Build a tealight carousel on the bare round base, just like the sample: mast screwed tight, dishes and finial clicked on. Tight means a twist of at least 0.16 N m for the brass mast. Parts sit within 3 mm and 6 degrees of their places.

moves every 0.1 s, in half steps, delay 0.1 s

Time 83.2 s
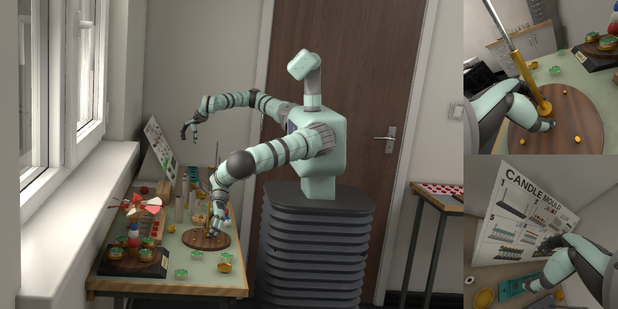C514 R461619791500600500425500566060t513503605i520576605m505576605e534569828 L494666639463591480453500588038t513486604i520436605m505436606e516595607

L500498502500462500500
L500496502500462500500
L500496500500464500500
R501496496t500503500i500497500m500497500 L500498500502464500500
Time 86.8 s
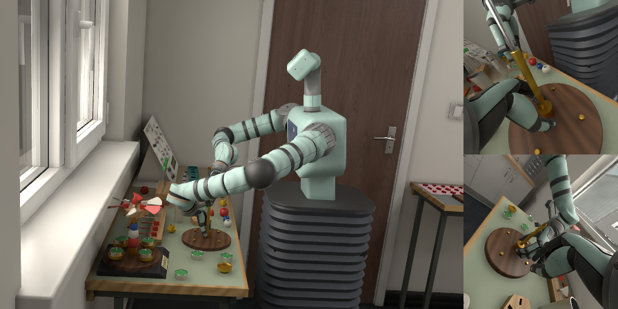C514 R496648661491597479465478409004t513531604i520547605m505547605e502608766 L493666639542591499498500400038t513486604i520436605m505436606e531596589

R551556441496476501500 L502496500500462500500
R545554452498484500500e516522451 L502496500500462500500
R532544471498492500500 L502496500500462500500
R516532487 L504498499500464500500
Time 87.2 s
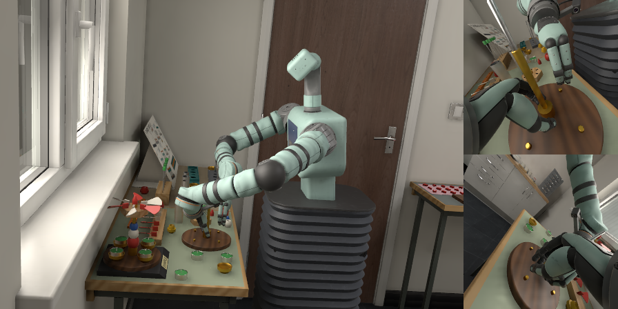C514 R507661647495597475482475405004t513531604i520547605m505547605e506615753 L492666639541591512528500404038t513486604i520436605m505436606e538595583

R508522497 L504496499500464500500
R502514502 L502496500500462500500
R500510502 L502498500500464500500
R502512502 L504498499500468500500
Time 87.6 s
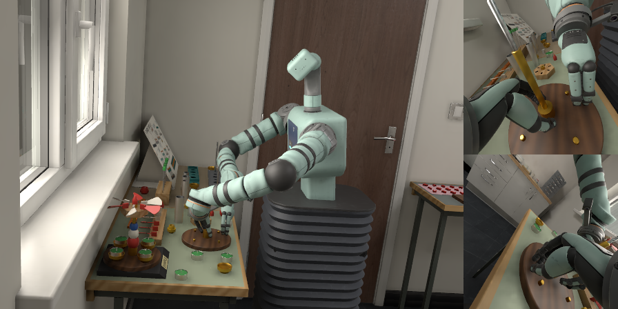C514 R509667645495597475483474405004t513531604i520547605m505547605e508618751 L492666639536590523554500416038t513486604i520436605m505436606e544592579

R500516502 L504496499500474500500
R500522502 L502498500500482502500
Rt501496502
L500498498502498500500
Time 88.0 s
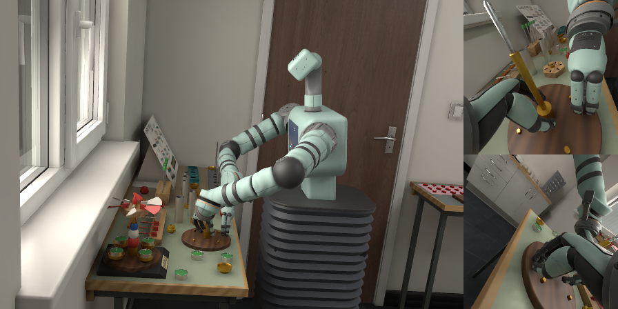C514 R509668646495597474483474405000t512535603i520547605m505547605e509619751 L493666639531591529569500427038t513486604i520436605m505436606e548590576

Rt502491504
Rt502489504 L500498498
Rt502487504
Rt502485504
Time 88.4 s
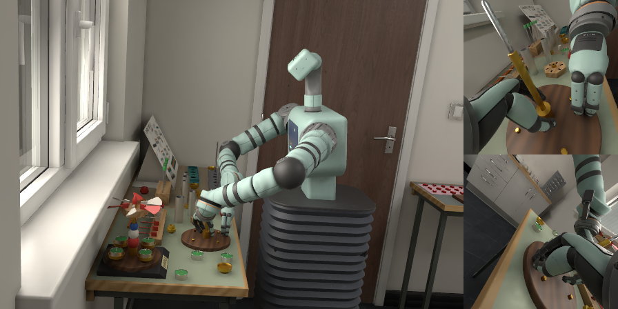C514 R509668646495596474483474405000t512538602i520547605m505548605e509619751 L493666639530590530571501429038t513486604i520436605m505436606e549590576

Rt502484504 L500498498
Rt502482505 L500500498
R500516500t502481505
Rt502479505
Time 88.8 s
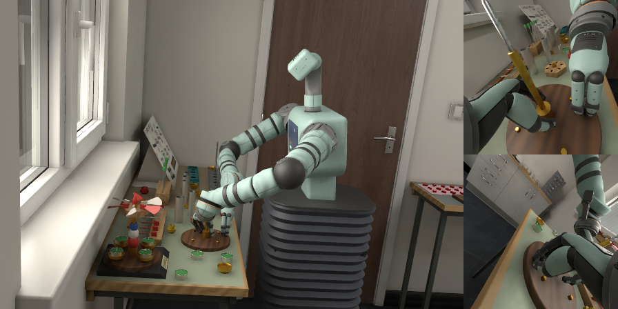C514 R509668645495596474483474405000t512538602i520548605m505548605e509619751 L493666639530590531570501429038t513486604i520436605m505436606e549591576

Rt502478505
R500518502t502477504
Rt502475504 Lt500495500i500504500m500506499
Rt502474504
Rt502473504 Lt500495500i500504500m500505500
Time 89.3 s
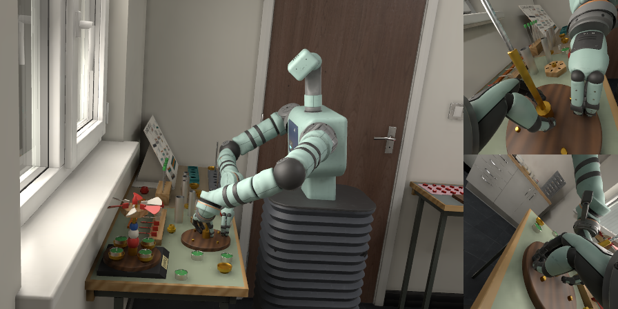C514 R509668645495596474483474405000t513537602i520548605m505548605e509619751 L493666639530590531570501429033t513484604i520438605m505439605e549591576

Rt502472504 Lt500496500i500504500m500504500
Rt502471504 Lt500496500i500504500m500504500
Rt502471505 Lt500501500i500504500m500505500
Rt502470505 Li500504500m500499500
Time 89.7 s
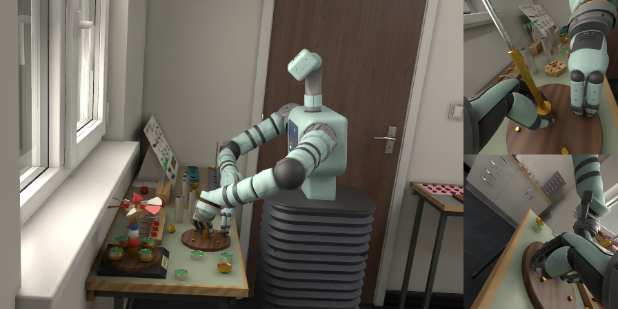C514 R509668645495596474483474405000t513535602i520548605m505548605e509619751 L493666638530590531570501429025t513480605i520443605m505443605e549591576

Rt502470504 Li500504501m500499500
Rt502469503 Li500504500
Lt500494499i500501499m500503499
Lt500488497i499503498m500506498
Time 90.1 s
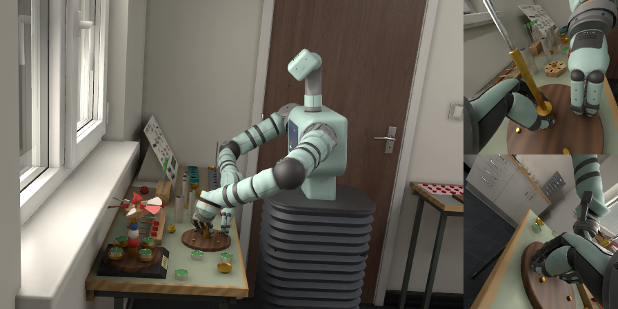C514 R509668645495596474483473405000t514535603i520548605m505548605e509619751 L493666639530590531570501429026t513482605i520446606m505443605e549591576

Rt501469503 Lt500487497i499504498m500506498
Lt500487497i499505498m500506498
Lt501485496i499507498m500507497
Lt501483495i499508498m499508497
L498496500t501480495i499509498m499509497
Lt501478493i499510497m499510496
Lt502476492i498511496m500511496
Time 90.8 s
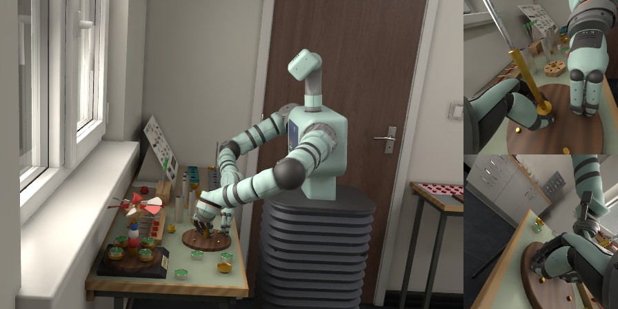C514 R509668645495596474483474405002t513533603i520548605m505548605e509619751 L493666639530590531570501429021t513479604i520446605m505445605e549591576

Rt501470503 L498496500498504500500i498511496
L498496502498514500500
L496496503500528500500
L496496503500540500500
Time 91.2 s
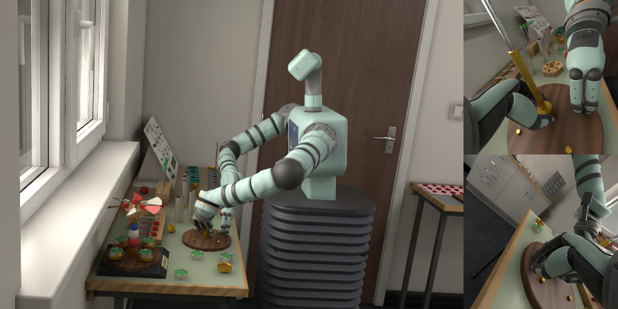C514 R509668645495596474483474405002t513533603i520548605m505548605e509619751 L493666639531591528567500426021t514479604i520446605m505446605e548591577

L496496503500548500500
L497496505500550500500
Rt500471503 L497496505500552500500t499476492e451510534
L497496505500554500500
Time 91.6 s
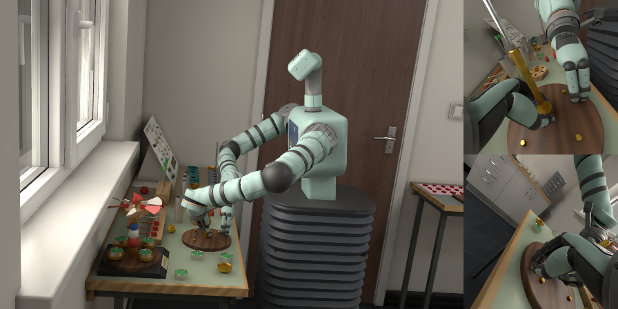C514 R509667645495596474483474405003t513532603i520548605m505548605e509619751 L493666639540591515534501406021t515479604i520446605m505446605e541596581

L499496504498552500500
Rt500472503 L499496504498552500500
L499496504500552500500
L500496502500550500500t496476491
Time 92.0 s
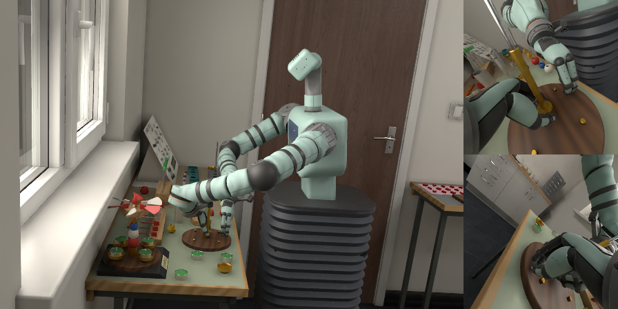C514 R509667645495596474483474405003t513532603i520548605m505548605e509618751 L493666639542591499495501400021t517479604i519446605m505446604e531597589

L500496502498542500500
Rt500473503 L500496502498532500500
L502496500500520500500
Lt493476491
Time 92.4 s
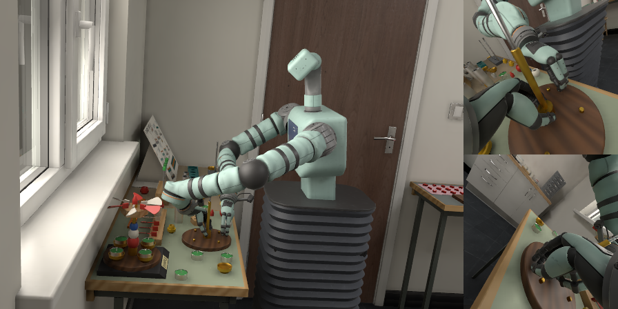C514 R509668645495596474483474405003t514532603i520548605m505548605e509619751 L493666640540591487469501405021t517479604i519445605m505446604e525599596

hold
L502496498498502500500
hold
Rt499474504 Lt492477491
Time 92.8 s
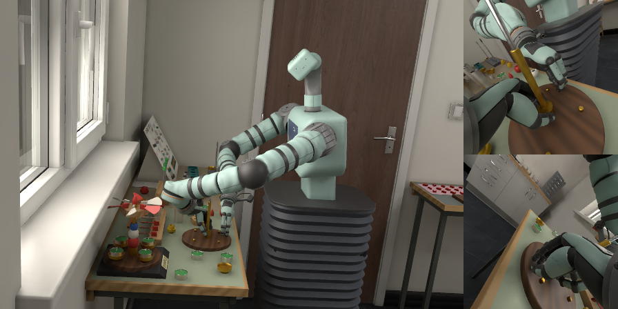C514 R509668645495596474483474405003t514532603i520548605m505548605e509619751 L493666639540591487467500406021t517479604i519445605m505446605e525599596

Rt499475504 Lt496488497i500506499m500505498
Lt501500500i500501500m500501500
Rt499476504 Lt501501500i500499500m500499500
L500498500t501502500i500499500m500498500
Rt499475503 Lt500502500i500498500m500498500
Lt500502500i500498500m500497500
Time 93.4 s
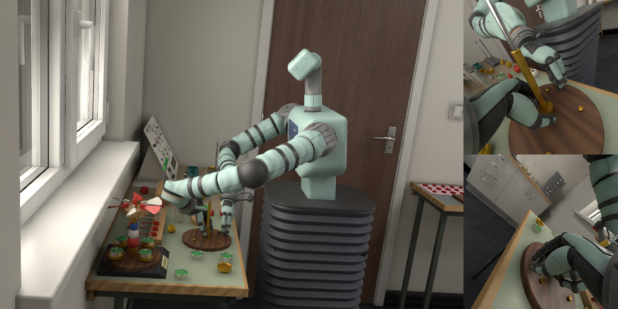C514 R510667645495596474483474405002t513533605i520548605m505548605e509618751 L493666639540591486467500406025t517481605i519443605m504445605e525598596

Lt498505500i500493500m500493500
Rt499475502 Lt497504500i500494500m501493500
Lt497503500
hold
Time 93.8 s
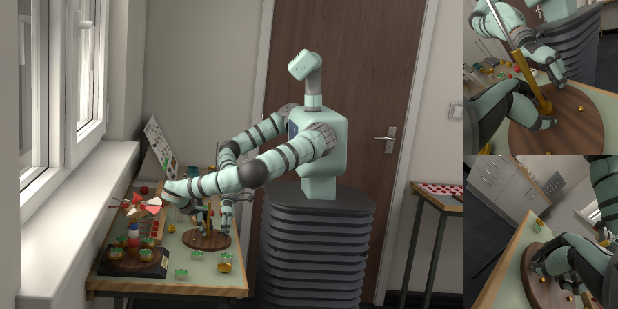C514 R510667645495596474483474405002t513533604i520548605m505548605e509618751 L493666639540591486466500406033t516484605i520439606m505440605e525598596

Lt498500500
hold
L500498500500492500500
L500498498500476500500
L501496496500460500500
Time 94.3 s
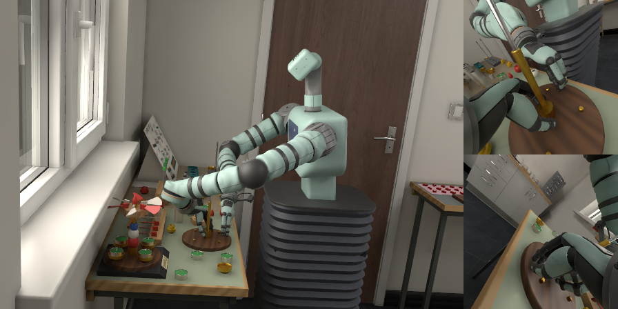C514 R510667645495596474483474405002t513533603i520548605m505548605e509619751 L493666639540591486467500405037t513486605i520436605m505436605e525598596

L501496496500444500500e538490459
Rt498476503 L499498496500444500500t500494500i500505500m500505500
L499498496500456500500
L500500498500474500500i500505500
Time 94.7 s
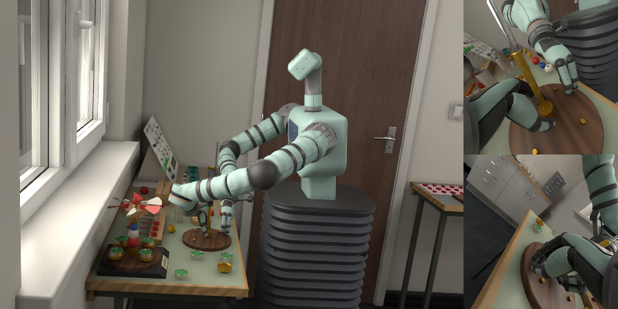C514 R510667645495596474483474405003t513532603i520548605m505548605e509618751 L493666639542591502506499400035t513485605i520437606m505437605e533597588

L500498500500490500500t500495500i500506500m500505500
Lt500501500i500506500
Lt500501500i500506500m500505500
Li500501500m500505500
